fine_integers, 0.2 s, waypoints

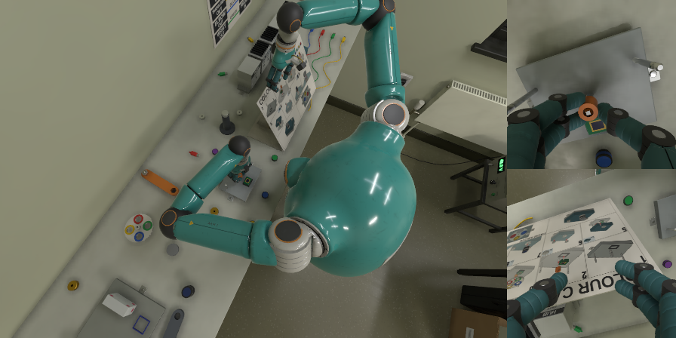R 408 -201 310, -1 0 -100, 0 100 0, 50, tips 0 -34 146, 12 33 147, -12 33 147. L 344 97 65, -1 3 -100, -11 -99 -3, 9, tips 0 13 145, 12 -14 146, -12 -12 147. Base. Camera 86 341 969, 24 -30 -92, -76 -65 2
40829,-20108,30954,-7,-31342,1,4993,0,-3424,14563,1151,3279,14683,-1152,3279,14683,34378,9706,6457,-31063,1769,149,917,0,1302,14536,1151,-1442,14647,-1151,-1209,14667,0,0,0

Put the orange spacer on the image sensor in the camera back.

40833,-20112,30951,-7,-31341,1,5028,0,-3422,14569,1151,3312,14688,-1151,3312,14688,34377,9706,5855,-31063,1764,150,0,0,373,14096,1151,-368,14252,-1152,-642,14406,10,-6,0
